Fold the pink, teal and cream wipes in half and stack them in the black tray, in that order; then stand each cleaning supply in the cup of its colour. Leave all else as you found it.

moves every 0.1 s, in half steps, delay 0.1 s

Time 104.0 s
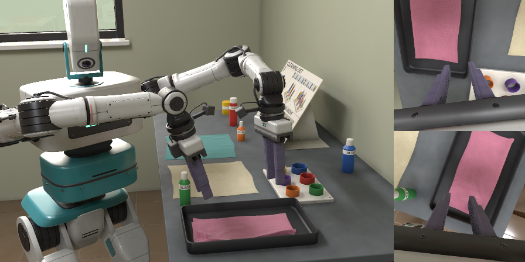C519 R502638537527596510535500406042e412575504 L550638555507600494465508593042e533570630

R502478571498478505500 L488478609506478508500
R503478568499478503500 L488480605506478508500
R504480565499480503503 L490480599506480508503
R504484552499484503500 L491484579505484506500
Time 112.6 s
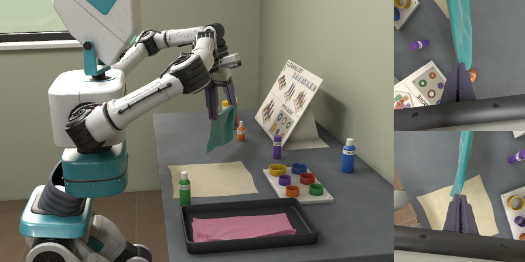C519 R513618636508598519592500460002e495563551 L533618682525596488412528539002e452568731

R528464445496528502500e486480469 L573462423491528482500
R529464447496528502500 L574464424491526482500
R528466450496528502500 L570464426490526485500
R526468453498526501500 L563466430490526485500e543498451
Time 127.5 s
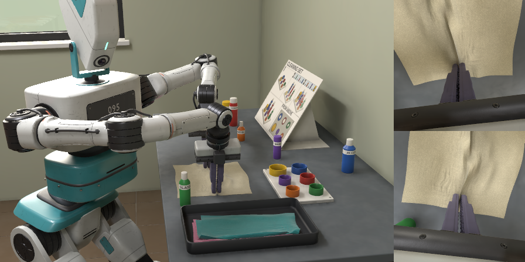C519 R511662588498597524599500511005e456592524 L506662638499599512401500489002e508588704

hold
hold
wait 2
R498480501 L499480498
R498454501 L499454498
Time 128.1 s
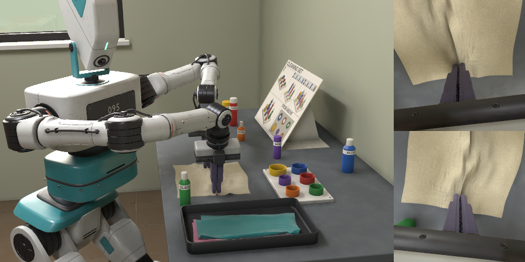C519 R511662588498597524599499511002e455592523 L506662638499599513401500489002e508588704

R500432500 L500432500
R500420500 L500420500
R499414498 L500416500
R499414498 L502414499
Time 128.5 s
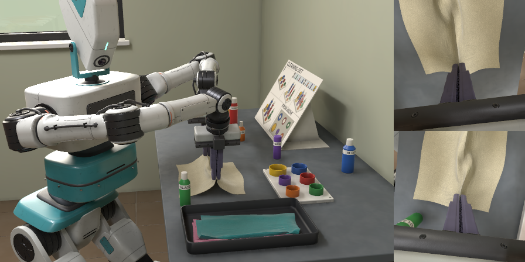C519 R511649588498597524599500511002e455585524 L506649638499599512401500489002e507585705

R498412496500502500500 L504410495501504497500e498458487
R498408492499506498500 L507406492499506494500e496452484
R496402488501508497500 L508402489500506491500e499450480
R495400485501508497500 L510400488500508491500e499448476
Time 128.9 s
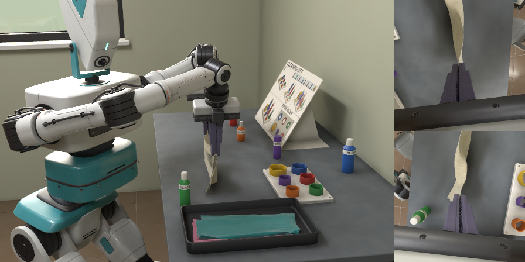C519 R511628587499597524600499509002e453575526 L506629637502599511400503491002e506577703

R494402480501512497500 L516402483500512491500e498446470
R494410474499518498500 L522410473503518492500
R486440455498530501500 L538440451506530495500
R483474439498540505500 L553474433507542496500e510450436
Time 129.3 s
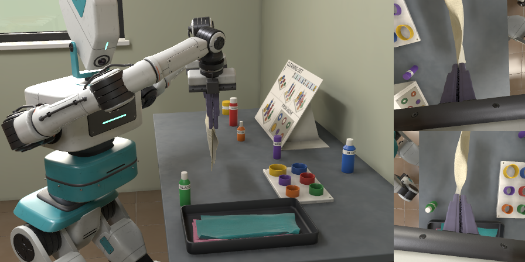C519 R510607583503597524600497499002e448565526 L510607633509599511400509501002e506566696

R481494436498544505500 L560494420505546493500e508458437
R480500438498546505500 L559498418502546490500e507464443
R480500443497546504500 L557502417498548487500e505470448
R482500446498546501500 L558502415497548486500e509482451
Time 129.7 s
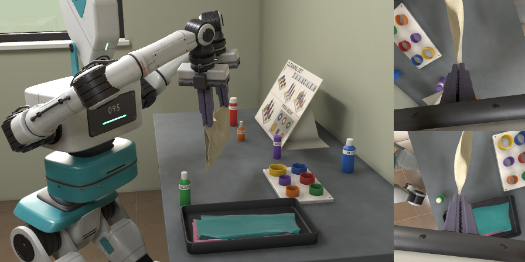C519 R505603569508597521594500467002e441561515 L522603616516598511407512533002e508556681

R484500450498546501500 L556502411496548484500e513494451
R486500451499546503500 L553502406495548485500e516500452
R489500456499544503500 L552502404493548486500e517504453
R490500458496544502500 L550502400491546487500e515508454
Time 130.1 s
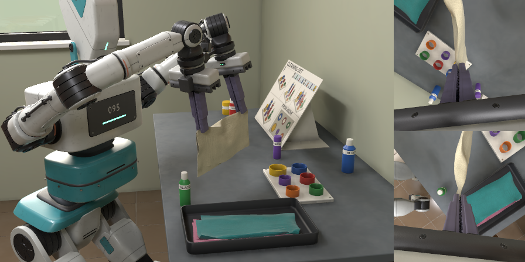C519 R501603558513598516577500436002e433559507 L533603597529596501426521564002e511553670

R493500461496546502500 L547502398491546487500
R496500462499546503500 L544502397489548488500
R497500463499544503500 L540502394488548490500
R501502466498544501500e483484497 L538504393488548490500
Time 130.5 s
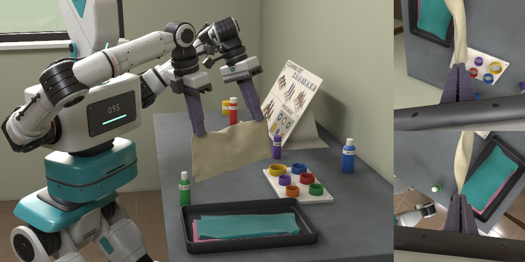C519 R500603549516598510550500413002e427557504 L543603574534593484455531584002e514555659

R504508469498544501500e487486500 L536510394487546488500
R506518472499542503500e493494499 L532520400488542490500
R505546479501532502500 L524548423490532494500
R504568487500520500500 L515570450491522496500
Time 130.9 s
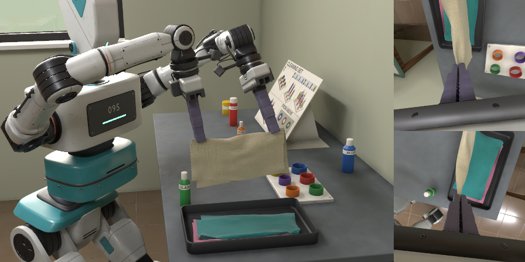C519 R500605542517598503519500402002e425554504 L550605551531589466488540591002e518561647

R501566493500510500500 L509568473495512498500
R501548497500506500500 L504550489497506499500
R500526500 L501528497
hold
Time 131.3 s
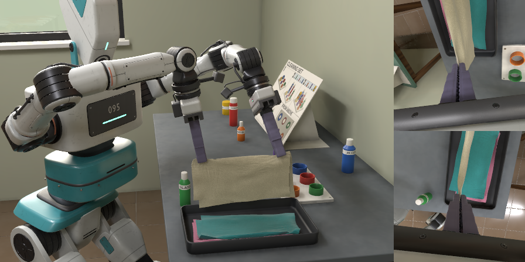C519 R501618540517598502508500400002e425559500 L552618544528587459498543590002e521568645

hold
hold
hold
hold
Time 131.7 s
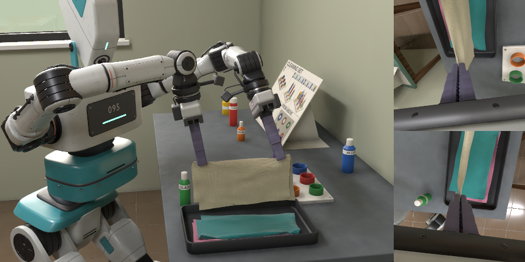C519 R501620540517598501508500400002e425559500 L552619544528587459499544590002e521569646

hold
hold
hold
hold
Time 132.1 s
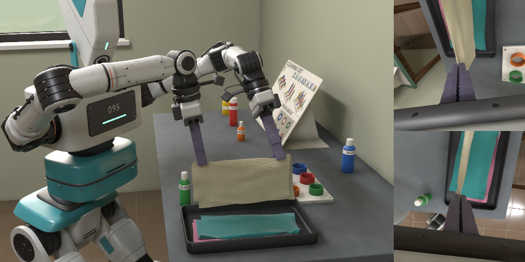C519 R501619540517598502508500400002e425559500 L552619544528587459499544590002e521569646

hold
hold
hold
hold
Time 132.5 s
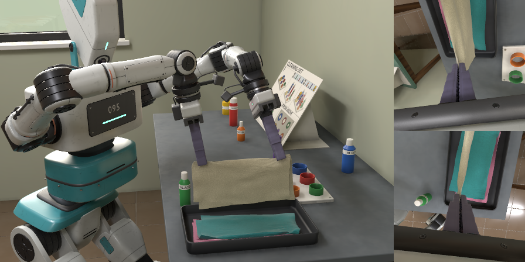C519 R501619540517598501508500400002e425559500 L552619544528587459499543590002e521569646

hold
hold
hold
hold
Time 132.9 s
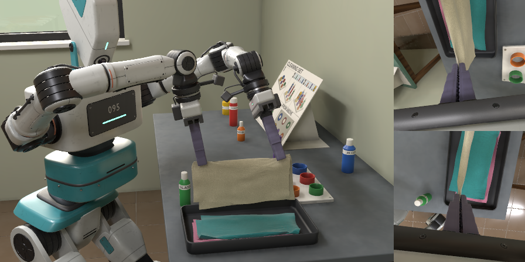C519 R501619540517598501508500400002e425559500 L552619544528587459499543590002e521569646

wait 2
R498518514 L498518514
R498538528 L497538529
R499552525 L500552527500500500500
R500556509500498500500 L501558511
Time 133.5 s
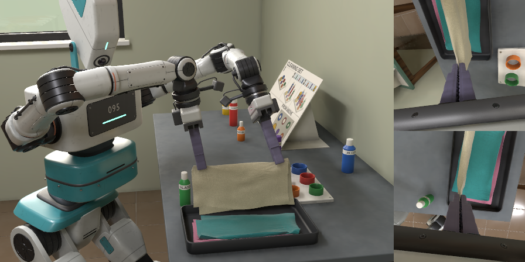C519 R501625544517599501508500400002e426560501 L552625548528586458499544590002e522570649

R501556484 L501558484
R503552462 L503552462
R505546448 L505546448
R505544444e484522477 L506542445
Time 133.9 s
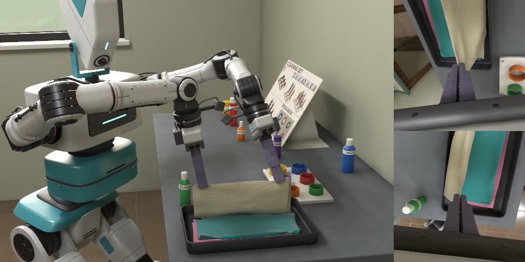C519 R501637539517599502509500400002e427565497 L553637543528587459498543590002e524576647

R505542444 L505542444
R506542445 L504542446
R505540453 L505538453
R502536461 L505534462
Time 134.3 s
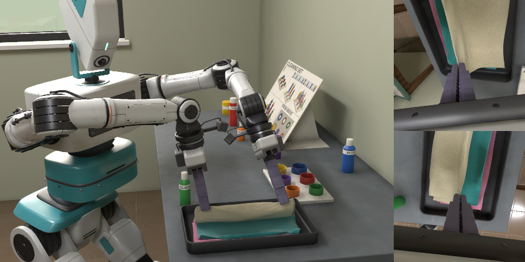C519 R502647527517599502509500400002e424571492 L554647531528587459498543590002e523581634

R503534467 L503532467
R503536467 L502532468
R502534470 L502530470
R502528474 L502526474
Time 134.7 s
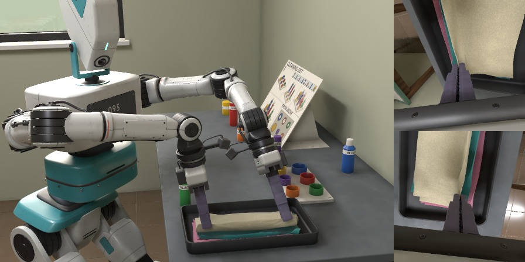C519 R503655519517599502509500400002e423576490 L554654523528587459498543590002e521586625

R502516486 L502514486
R500506496 L500504496
hold
hold
